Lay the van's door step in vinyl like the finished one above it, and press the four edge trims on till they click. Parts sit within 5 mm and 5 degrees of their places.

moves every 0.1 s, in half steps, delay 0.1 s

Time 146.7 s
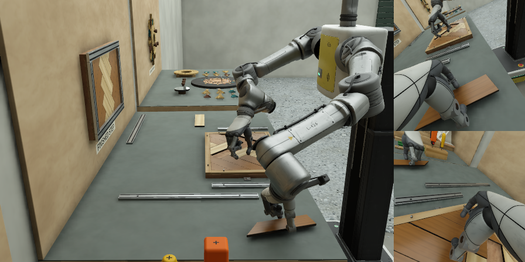C519 R540631566513597481426497433033t514517624i516585625m507547580r489543571e557581682 L557640467520598505525500403026t515480622i517422624m507453573r489456565e611558492

R481480587500512498500 L501442520500504500500t501488498m500500497r500499498
R478488603500514500500e495500584 L501444540500506500500t501487497i501513496m500500497r500499498
R476494613500516500500e499498594 L500456570500512500500t501487498m500499497r500499498
R476498621502518500500 L499472594500516500500t501488497r500499498e522460491
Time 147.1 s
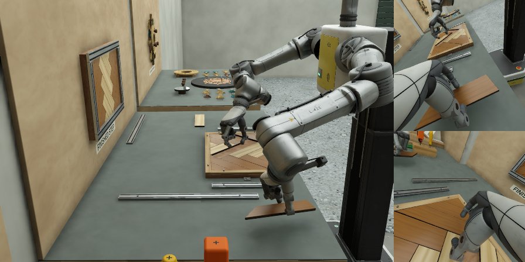C519 R535628585511597480419497441033t514517624i516585625m507547580r489543571e555581701 L556629474521598504520499402026t515479622i517422624m507452569r489455562e617549489

R474500623502518498500e504498556 L498488614500520500500e516468495
R474500625502518498500e517500601 L498494624500522500500t501487497m500500499r500499499
R472500625500516500500e523498603 L498498628500524500500t501487497
R472500627500518500500e529492603 L498496628500522500500t501488497r500499499
